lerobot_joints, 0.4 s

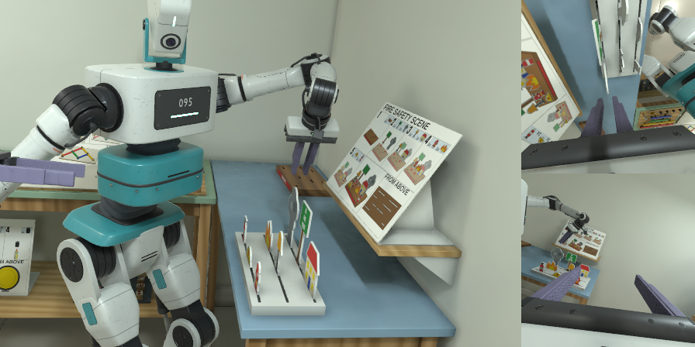R joints -30 33 79 113 -45 92 -63, 275 -422 344, 70 71 -7, 71 -68 21, 128. L joints 113 31 -106 97 -63 112 17, 379 217 254, -33 34 -88, -72 -69 0, 22. Torso joints 326. Base. Camera 1011 -952 639, -52 80 -29, 82 56 9
{"right_j1.pos": -30.0, "right_j2.pos": 33.4, "right_j3.pos": 79.2, "right_j4.pos": 113.3, "right_j5.pos": -45.4, "right_j6.pos": 91.6, "right_j7.pos": -63.1, "right_grip.pos": 100, "left_j1.pos": 112.9, "left_j2.pos": 31.1, "left_j3.pos": -105.6, "left_j4.pos": 96.8, "left_j5.pos": -63.0, "left_j6.pos": 111.7, "left_j7.pos": 17.3, "left_grip.pos": 17, "t1.pos": 326.4, "forward.pos": 0.0, "left.pos": 0.0, "turn_left.pos": 0.0}

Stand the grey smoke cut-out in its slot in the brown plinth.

{"right_j1.pos": -30.0, "right_j2.pos": 33.4, "right_j3.pos": 79.0, "right_j4.pos": 113.5, "right_j5.pos": -45.5, "right_j6.pos": 91.5, "right_j7.pos": -63.1, "right_grip.pos": 100, "left_j1.pos": 113.0, "left_j2.pos": 31.4, "left_j3.pos": -105.5, "left_j4.pos": 97.1, "left_j5.pos": -63.0, "left_j6.pos": 111.7, "left_j7.pos": 17.4, "left_grip.pos": 17, "t1.pos": 326.4, "forward.pos": 1.1, "left.pos": 0.0, "turn_left.pos": -3.7}
